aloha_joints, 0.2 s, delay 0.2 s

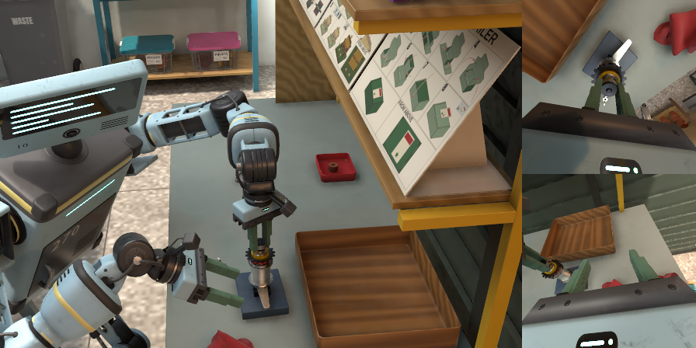R joints 107 41 -56 106 63 -62 -154, 635 -119 229, 70 51 -50, 58 -81 -1, 70. L joints 140 18 -99 74 -71 94 28, 575 95 166, 0 0 -100, -45 -89 0, 24. Torso joints 382. Base. Camera 1126 -899 1062, -41 74 -53, 88 47 -1
[2.436, 0.318, -1.720, 1.286, -1.234, 1.634, 0.489, 0.22, 1.863, 0.718, -0.980, 1.853, 1.097, -1.086, -2.681, 0.64, 0.382, 0.000, 0.000, 0.000]

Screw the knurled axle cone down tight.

[2.391, 0.321, -1.647, 1.281, -1.291, 1.671, -0.436, 0.17, 1.863, 0.718, -0.980, 1.851, 1.097, -1.085, -2.682, 0.64, 0.382, 0.000, 0.000, 0.000]
